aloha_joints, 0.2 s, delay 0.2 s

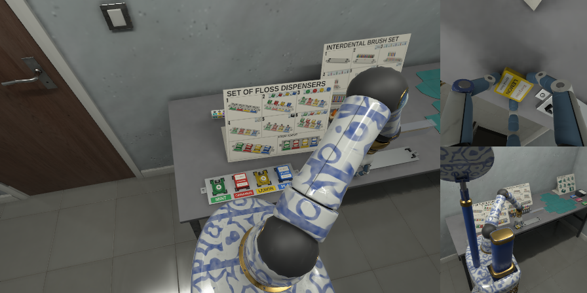R joints 43 57 -23 92 32 38 3, 328 -433 18, 1 -1 -100, 10 -100 1, 52, tips 0 -34 147, 29 17 147, -31 17 147. Torso joints 566. Base. Head -10 57. Camera 9 139 798, 54 -10 -83, -17 -98 0
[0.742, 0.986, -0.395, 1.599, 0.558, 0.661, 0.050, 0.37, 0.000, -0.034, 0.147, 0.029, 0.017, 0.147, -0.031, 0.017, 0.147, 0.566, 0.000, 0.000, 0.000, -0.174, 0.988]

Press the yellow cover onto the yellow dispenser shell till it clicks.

[0.723, 0.952, -0.415, 1.610, 0.538, 0.691, 0.065, 0.26, 0.000, -0.025, 0.144, 0.018, 0.011, 0.143, -0.019, 0.011, 0.143, 0.567, 0.000, 0.000, 0.000, -0.174, 0.987]
